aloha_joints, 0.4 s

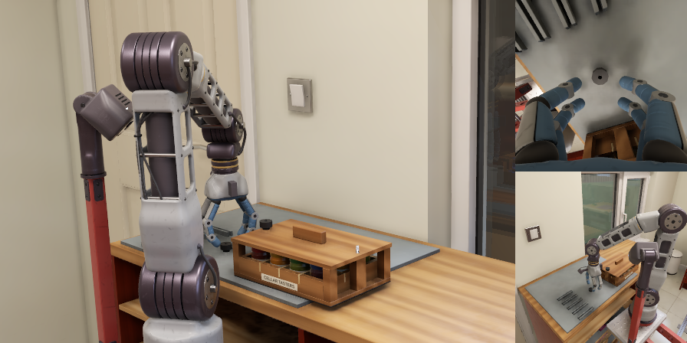R joints -39 -10 132 0 57 53, 560 192 50, 0 0 -100, 97 -24 0, 54, tips 18 -35 146, 18 35 146, -18 35 147, -18 -35 147. Torso joints 246. Base. Camera -418 -1314 601, 56 80 -22, 81 -59 -5
[-0.674, -0.166, 2.310, 0.000, 0.992, 0.920, 0.43, 0.018, -0.035, 0.146, 0.018, 0.035, 0.146, -0.018, 0.035, 0.147, -0.018, -0.035, 0.147, 0.246, 0.000, 0.000, 0.000]

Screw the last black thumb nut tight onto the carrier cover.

[-0.680, -0.145, 2.332, 0.000, 0.950, 0.918, 0.32, 0.018, -0.028, 0.146, 0.018, 0.026, 0.146, -0.018, 0.026, 0.147, -0.018, -0.026, 0.147, 0.246, 0.000, 0.000, 0.000]
